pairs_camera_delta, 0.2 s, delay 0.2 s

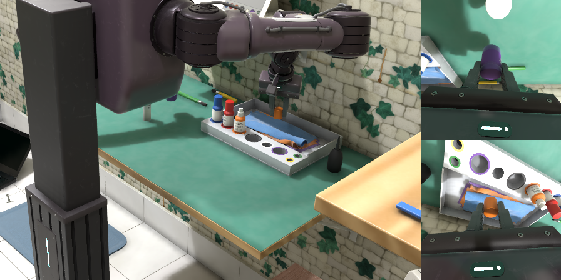R 192 -82 1665, 4 71 71, -96 -16 21, 24. L -124 -173 1892, 30 69 66, -58 -41 70, 35. Base. Camera 852, 5 -88 -48

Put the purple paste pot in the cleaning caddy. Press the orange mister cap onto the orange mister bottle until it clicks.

R: position x=-68 y=-23 z=+34 rotation rx=-0.1 ry=-0.1 rz=+0.1 grip=-24 | L: position x=+22 y=+16 z=-33 rotation rx=-0.6 ry=+6.4 rz=+3.5 grip=-35
